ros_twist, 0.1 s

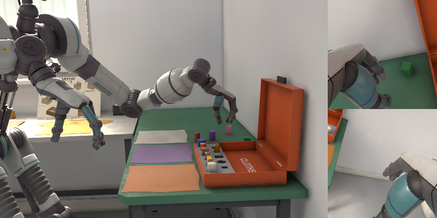R 538 -297 223, 0 0 -100, 100 1 0, 119, tips 21 -14 152, 30 130 154, 6 130 155. L 732 482 122, 0 -1 -100, -62 -79 1, 34, tips 22 -31 153, 30 -85 154, 6 -85 155. Camera 1138 -1027 461, -41 89 -18, 91 42 -4

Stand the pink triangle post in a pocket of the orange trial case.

right_twist: {linear: {x: 0.000, y: 0.000, z: 0.000}, angular: {x: 0.00, y: 0.00, z: 0.00}}
right_gripper: {position: 0.119}
right_thumb: {thumb_x: 0.000, thumb_y: 0.000, thumb_z: 0.000}
right_index: {index_x: 0.000, index_y: 0.000, index_z: 0.000}
right_middle: {middle_x: 0.000, middle_y: 0.000, middle_z: 0.000}
left_twist: {linear: {x: -0.028, y: 0.218, z: -0.008}, angular: {x: -0.06, y: -0.01, z: 0.34}}
left_gripper: {position: 0.034}
left_thumb: {thumb_x: 0.000, thumb_y: 0.000, thumb_z: 0.000}
left_index: {index_x: 0.000, index_y: 0.000, index_z: 0.000}
left_middle: {middle_x: 0.000, middle_y: 0.000, middle_z: 0.000}
